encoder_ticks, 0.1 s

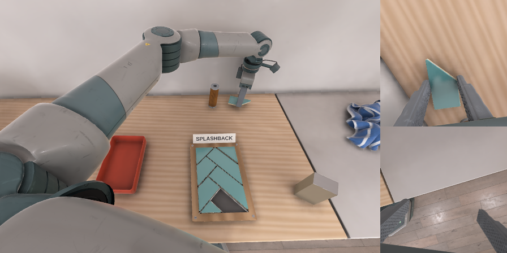R joints -2 110 7 104 110 -90 16, 446 -581 269, 0 0 -100, 0 -100 0, 128. L joints 87 10 -97 60 91 -82 -36, 743 47 41, 1 0 -100, -100 -8 -1, 50. Torso joints 708. Base. Head 24 52. Camera 125 27 576, 56 25 -79, 41 -91 0
2021,3298,2132,3233,3305,1029,2227,128,3039,2163,947,2730,3080,1116,1643,50,708,0,0,2048,2321,2639

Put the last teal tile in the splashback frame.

2021,3298,2131,3234,3303,1030,2228,128,3066,2215,957,2906,3078,1094,1733,40,709,0,0,2048,2321,2639
